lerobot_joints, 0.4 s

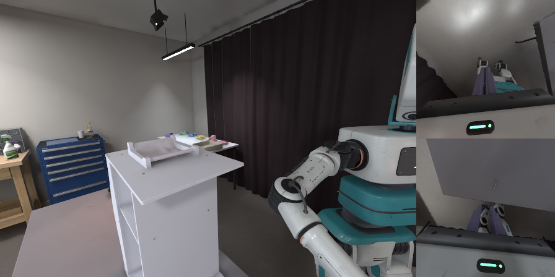R joints 74 59 -96 78 -72 78 66, 429 -346 90, -23 30 -93, -79 -61 0, 24. L joints 121 46 -82 127 -52 98 103, 275 153 413, -3 -3 -100, 30 -95 2, 2. Torso joints 401. Base. Camera 640 -724 703, -98 4 -22, 4 100 -3
{"right_j1.pos": 74.2, "right_j2.pos": 59.4, "right_j3.pos": -95.7, "right_j4.pos": 77.9, "right_j5.pos": -72.4, "right_j6.pos": 77.6, "right_j7.pos": 65.8, "right_grip.pos": 19, "left_j1.pos": 121.4, "left_j2.pos": 46.4, "left_j3.pos": -82.3, "left_j4.pos": 126.9, "left_j5.pos": -51.8, "left_j6.pos": 98.5, "left_j7.pos": 103.1, "left_grip.pos": 2, "t1.pos": 401.1, "forward.pos": 0.0, "left.pos": 0.0, "turn_left.pos": 0.0}

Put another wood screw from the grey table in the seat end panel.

{"right_j1.pos": 72.9, "right_j2.pos": 59.1, "right_j3.pos": -95.7, "right_j4.pos": 67.6, "right_j5.pos": -70.9, "right_j6.pos": 79.0, "right_j7.pos": 56.8, "right_grip.pos": 19, "left_j1.pos": 121.4, "left_j2.pos": 46.4, "left_j3.pos": -82.2, "left_j4.pos": 126.8, "left_j5.pos": -51.8, "left_j6.pos": 98.5, "left_j7.pos": 103.1, "left_grip.pos": 0, "t1.pos": 401.0, "forward.pos": 0.0, "left.pos": 0.0, "turn_left.pos": 0.0}
